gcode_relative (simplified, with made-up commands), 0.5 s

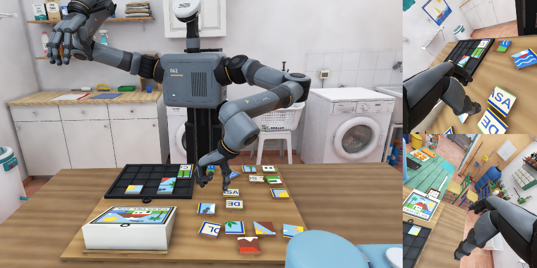R 562 -200 453, 0 0 -100, 100 0 0, 96, tips 17 -13 122, 29 106 123, 6 107 125, -18 107 121. L 548 221 69, 1 3 -100, 22 97 3, 57, tips 17 -10 124, 27 -83 124, 6 -83 125, -13 -40 67. Base. Camera 1251 410 497, -90 -29 -34, -29 96 -3

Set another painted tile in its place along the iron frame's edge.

T2 G91 G1 X15.9 Y59.2 Z-14.1 A-1.7 B0.4 C20.5 S57.2
